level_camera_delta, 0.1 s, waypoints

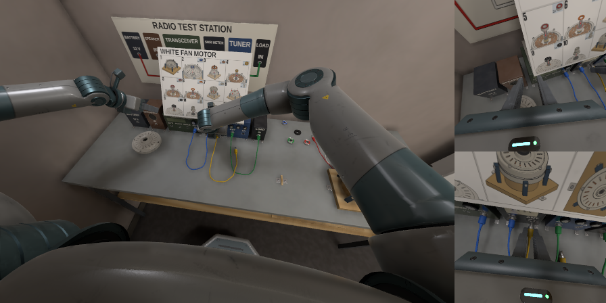R -53 610 553, 7 86 50, 99 0 -15, 15. L -357 462 583, 21 75 63, 95 0 -33, 37. Base. Camera 662, 0 81 59, 100 0 0

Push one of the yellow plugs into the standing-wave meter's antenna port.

R502499516501500500485 L500500500 B500500500
